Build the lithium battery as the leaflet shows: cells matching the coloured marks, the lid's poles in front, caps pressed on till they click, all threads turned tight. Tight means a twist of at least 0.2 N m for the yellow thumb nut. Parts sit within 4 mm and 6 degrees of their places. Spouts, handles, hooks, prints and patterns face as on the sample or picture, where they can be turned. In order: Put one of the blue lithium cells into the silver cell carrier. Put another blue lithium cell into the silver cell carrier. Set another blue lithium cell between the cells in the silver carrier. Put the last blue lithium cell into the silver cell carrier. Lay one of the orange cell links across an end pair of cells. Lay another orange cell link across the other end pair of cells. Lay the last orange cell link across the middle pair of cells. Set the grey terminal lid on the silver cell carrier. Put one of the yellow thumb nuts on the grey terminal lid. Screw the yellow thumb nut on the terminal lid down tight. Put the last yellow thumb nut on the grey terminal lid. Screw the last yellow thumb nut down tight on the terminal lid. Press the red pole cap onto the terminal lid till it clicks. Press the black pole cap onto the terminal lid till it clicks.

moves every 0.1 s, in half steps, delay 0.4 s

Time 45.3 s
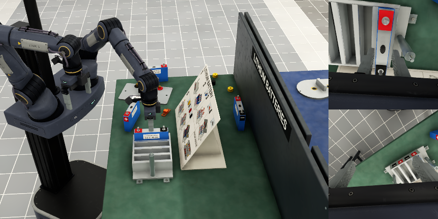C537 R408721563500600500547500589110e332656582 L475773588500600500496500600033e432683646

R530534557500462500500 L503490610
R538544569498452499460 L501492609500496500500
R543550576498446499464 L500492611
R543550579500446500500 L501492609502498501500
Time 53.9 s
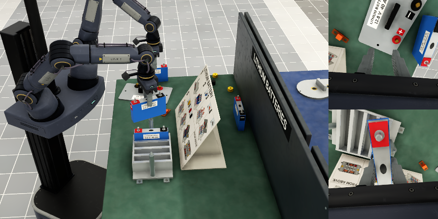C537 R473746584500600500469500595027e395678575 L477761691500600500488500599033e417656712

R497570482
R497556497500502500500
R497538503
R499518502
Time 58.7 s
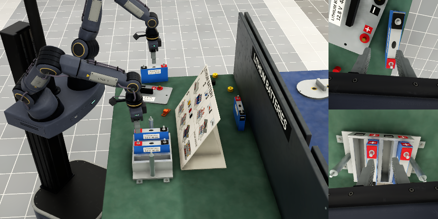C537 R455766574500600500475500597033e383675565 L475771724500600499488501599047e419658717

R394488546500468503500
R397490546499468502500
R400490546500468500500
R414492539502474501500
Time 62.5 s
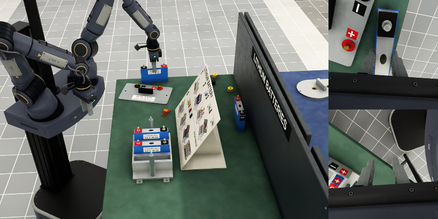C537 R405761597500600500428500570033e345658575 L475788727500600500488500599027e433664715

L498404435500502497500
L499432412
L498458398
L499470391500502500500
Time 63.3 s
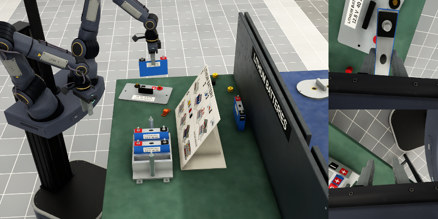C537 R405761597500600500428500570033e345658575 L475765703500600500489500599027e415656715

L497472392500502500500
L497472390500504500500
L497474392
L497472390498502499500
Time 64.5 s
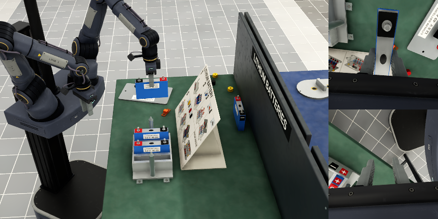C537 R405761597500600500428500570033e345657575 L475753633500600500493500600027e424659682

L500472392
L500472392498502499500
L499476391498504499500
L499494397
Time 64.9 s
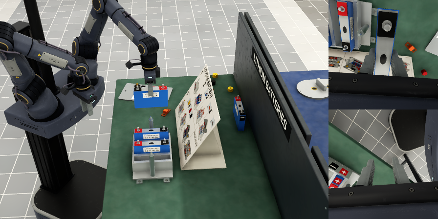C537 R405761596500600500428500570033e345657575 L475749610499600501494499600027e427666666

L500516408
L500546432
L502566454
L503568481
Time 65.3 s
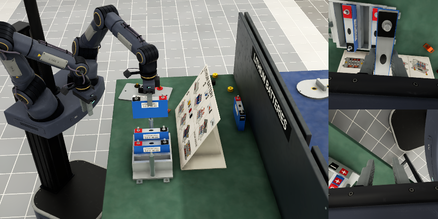C537 R405761596500600500428500570033e345657575 L475748586499600501496499600027e429678649

L501554496
L500536503498502499500
L499516504
L500500503
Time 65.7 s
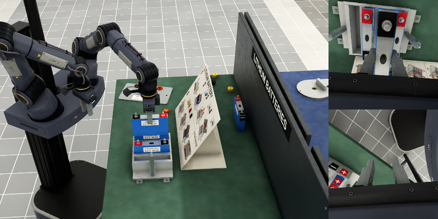C537 R405761596500600500428500570033e345657575 L475762575499600500496500600027e432691639

hold
hold
hold
hold
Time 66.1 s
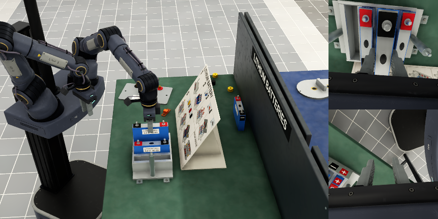C537 R405761596500600500428500570033e345657575 L475770575500600500497500600027e432692639

L499488504
L499488507
L501488508
hold
L499488504
hold
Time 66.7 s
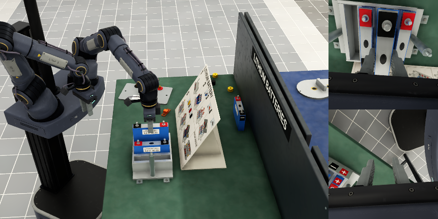C537 R405761596500600500428500570033e345657575 L475769575500600500497500600027e432692639

hold
L497496503
L499504502
L499512502
L497516503
L497526503
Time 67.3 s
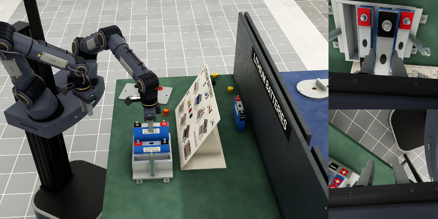C537 R405761596500600500428500570033e345657575 L475769575500600500497500600027e432692639

L497536503
L497536503
L497528503
L497516503
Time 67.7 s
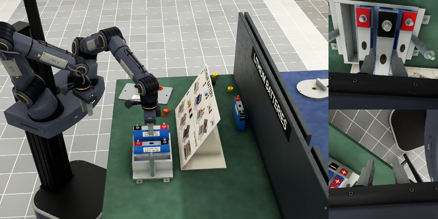C537 R405761596500600500428500570033e345657575 L475775575500600500497500600027e433694638

L497508503
L500498503
hold
hold
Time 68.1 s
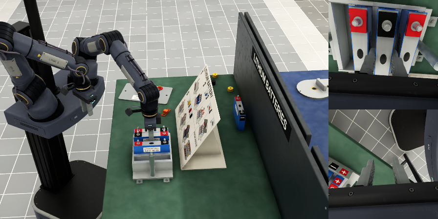C537 R405761596500600500428500570033e345657575 L475784575500600500497500600027e434697636

L497500503500498500510
L497500503500498500506
hold
hold
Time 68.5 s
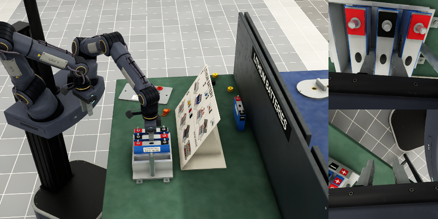C537 R405761596500600500428500570033e345657575 L475786575500600500497500600027e434698636

hold
R495496496500506500500 L499492504
R490492487500512500500 L499480504
R480488467500526500500 L497456503
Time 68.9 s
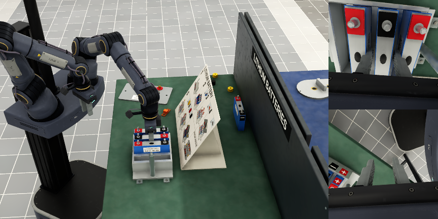C537 R405761596500600500428500570033e345657575 L475785575500600500496500600033e434698636

R469482447500542500500 L497432503
R459476428500556500500 L499422502500492500500
R455474417499564502500 L499428502500480500500
R453472410499570502500 L500444503501464498500
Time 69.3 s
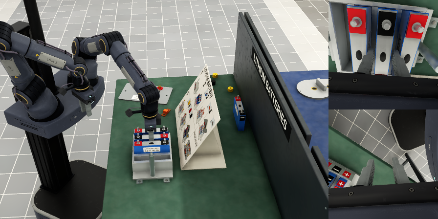C537 R403760593500600500436500577033e341657577 L475781575500600500496500600033e434696637

R452472411497570500500 L500460503500450500500
R452472411498570499500 L497472503500446500500
R454474416500566500500 L499478504500450500500
R459476425499558502500 L500484503500462500500
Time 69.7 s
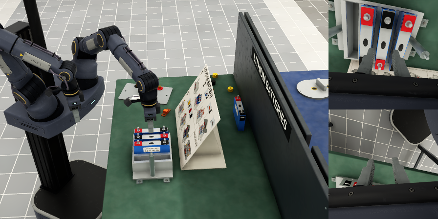C537 R394755575500600500476500597033e328655584 L475766575500600500481500598033e432691639

R467480440499548502500 L500490503500478500500
R475486458499534502500 L497494503500488500500
R484490476499520502500
R492494488499510502500
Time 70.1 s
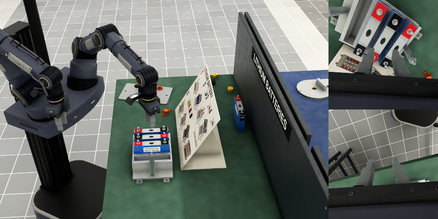C537 R385750557500600500525500597033e323655590 L475762575500600500448500585033e430690638

L500498503
R499498502498500499500
hold
R499498504500500500500
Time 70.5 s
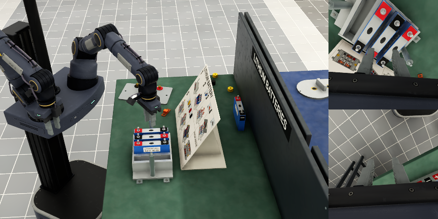C537 R381748550500600500543500590033e323655590 L475761575500600500443500582033e430690638

hold
hold
hold
hold
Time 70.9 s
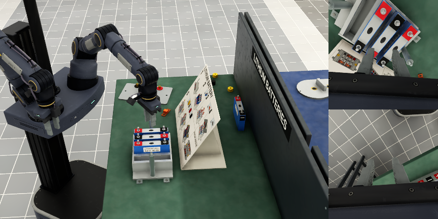C537 R381748549500600500543500590033e323655591 L475761575500600500443500582033e430690638

B501498500
L500500503 B507492500
L499500502 B515483500
B520479500
B515484500
B508493499
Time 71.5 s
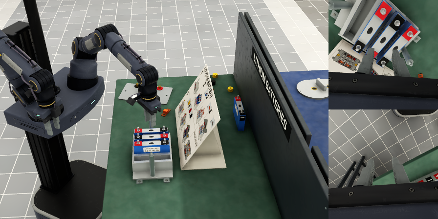C537 R381748549500600500543500590033e324655589 L475761575500600500443500582033e430690637

B511498499
B523499499
B537497499
B548495499
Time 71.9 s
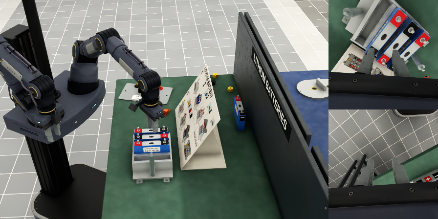C537 R384748538500600501543500590033e326655580 L478762564500600501443499583033e432690628

B557494499
B562494499
B563494498
B561494498
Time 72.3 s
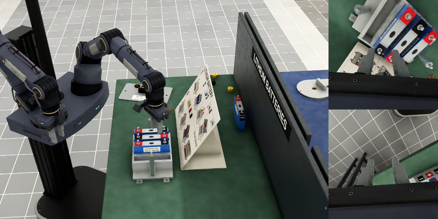C537 R393748534500600500543500590033e338655573 L487761559500600500444500583033e444690620

B556494499
B548495499
B538496499
B527497499
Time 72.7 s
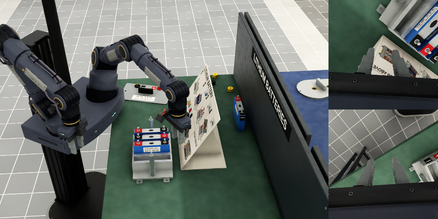C537 R415748518500600500544500590033e360655558 L509762543500600500444500583033e467690605

B514499500
hold
hold
hold
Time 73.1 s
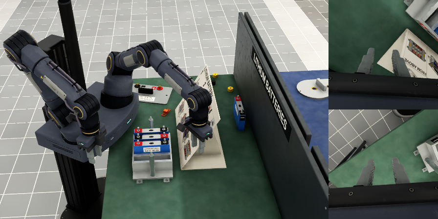C537 R430748507500600500544500590033e374655549 L524761532500600500444500583033e481690595

hold
hold
hold
hold
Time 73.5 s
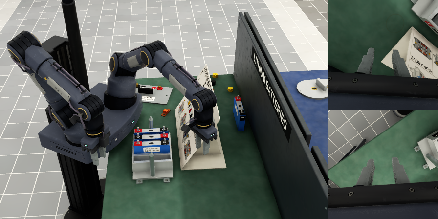C537 R431748507500600500544500590033e375655548 L526761531500600500444500583033e481690595

L499486504500500500495
L500472503
L500448503
L499426504
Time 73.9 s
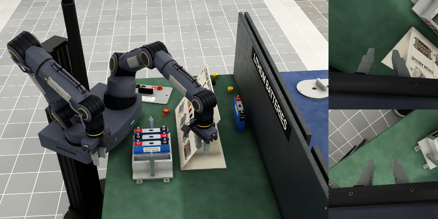C537 R432748506500600500544500590033e375655548 L526761531500600500444500583033e482690595

L502406510499496502500
L507400519499492502500
L519410540496482505500
L530422560493470508500
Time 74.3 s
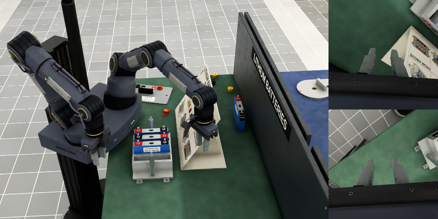C537 R432748506500600500544500590033e375655548 L526753531500600500444500583028e481689595

L542448580492458509500
L545474589489454509500
L548488594489452509500
L550496593488452508500
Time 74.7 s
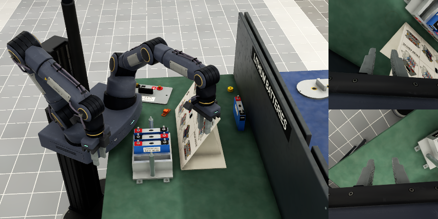C537 R432748506500600500544500590033e375655548 L529734536498600498436500577028e484684601

L551498594486450507500
L552498592488452505500
L552498592486452504500
L554498594485450503500
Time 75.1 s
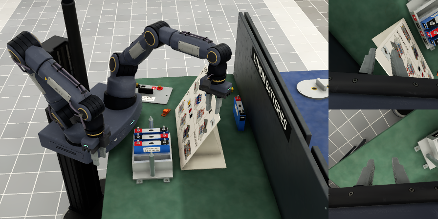C537 R432748506500600500544500590033e375655548 L539728555493599489414500551028e486673617

L554498594486450501500
L554498591487452500500
L557498594486450498500
L555498592484452497500
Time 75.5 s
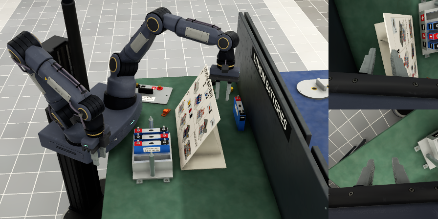C537 R432748506500600500544500590033e375655548 L551728574496597476401500517028e487666632

L556502595485452495500
L554508591488454495500
L551530585490456494500
L543554573490462494500
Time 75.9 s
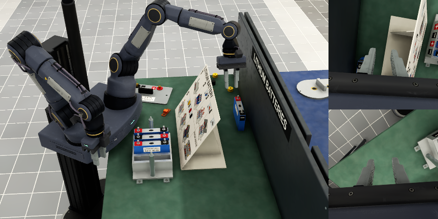C537 R432748506500600500544500590033e375655548 L563728594507594466402500479028e486663643

L528578550494474495500
L516596530497484497500
L507602511
L502598504
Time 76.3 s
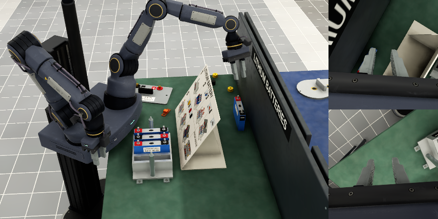C537 R432748507500600500544500590033e375655548 L575733613523590462414500448028e487663650

L499584502
L496568502
L496546502
L497526500
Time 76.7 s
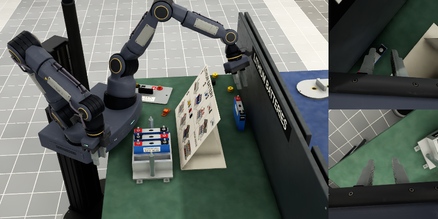C537 R432748506500600500544500590033e375655548 L578754619528589463420499440028e493668650

L497512500
hold
hold
hold
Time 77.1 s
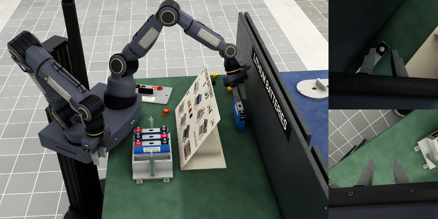C537 R432748507500600500544500590033e375655548 L578767619528589463420500440028e498671649

hold
hold
L498496499
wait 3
L500508500
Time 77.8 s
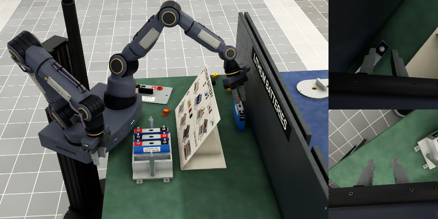C537 R432748507500600500544500590033e375655548 L578768619528589463420500440028e498671649

L503518497
L505530494
L505536494
L505536494
L504532495
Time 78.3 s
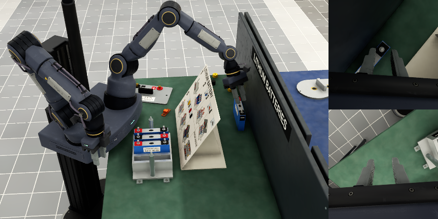C537 R432748507500600500544500590033e375655548 L578769618528589463420500440028e499672649

L503524497
L501518498
hold
hold
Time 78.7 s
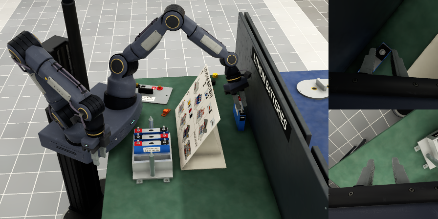C537 R432748507500600500544500590033e375655548 L580777617527589463420500440028e503677647

hold
L498498499498500499472
hold
L499498502
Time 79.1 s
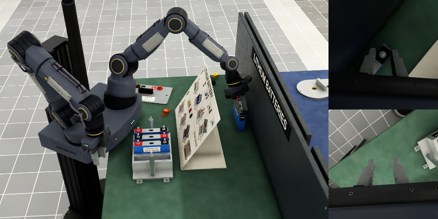C537 R432748507500600500544500590033e375655548 L580780616528589463420500440028e505678647

hold
hold
hold
hold
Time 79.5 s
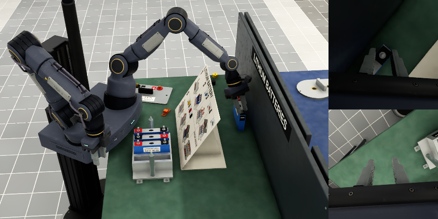C537 R432748507500600500544500590033e375655548 L580780616528588462420500440028e505678648

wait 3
L496496502500502500500
L493494502500504500500
L489494501500508500500
L483494501500510500500
L483494501500512500500
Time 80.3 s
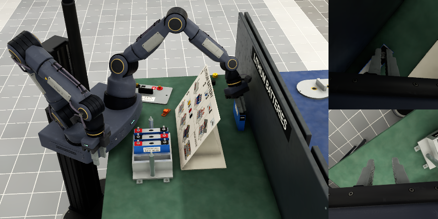C537 R432748507500600500544500590033e375655548 L580780616528588462420500440008e504678648

L482494503500512500500
L482494503500512500500
L482494503498512499500
L482494503500512500500
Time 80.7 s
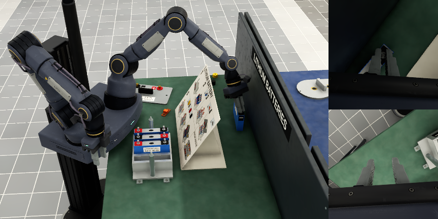C537 R432748507500600500544500590033e375655548 L578780616526588461416500445008e504677649

L482494503500510500500
L482494503500512500500
L483494504500512500500
L483494504500512500500
